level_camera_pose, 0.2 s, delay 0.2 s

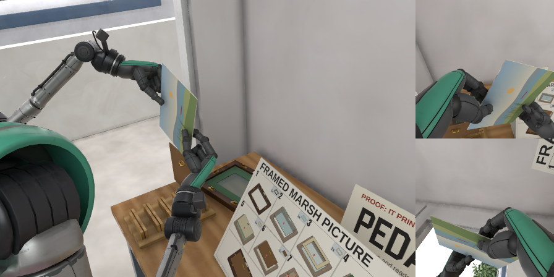R -77 367 732, -39 -66 64, 83 4 55, 0, tips 15 42 124, 23 54 125, 6 54 125, -9 40 62, -21 40 56. L -137 310 826, 45 76 -47, -81 12 -57, 0, tips 15 -37 124, 25 -52 126, 6 -51 125, -10 -43 56, -22 -42 51. Base. Camera 714, -4 46 89, 100 8 0
R481592433461434564583504555000t500500500i500500500m500500500r500500500l500500500 L466577456545576453419512443000t500500500i500500500m500500500r500500500l500500500 B500500500

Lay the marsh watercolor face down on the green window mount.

R483594433460436565584503554000t502517494i498491496m500492496r500501496l500500497 L464577459545576453419512443015t500509500i500489500m500488500r500501504l501501501
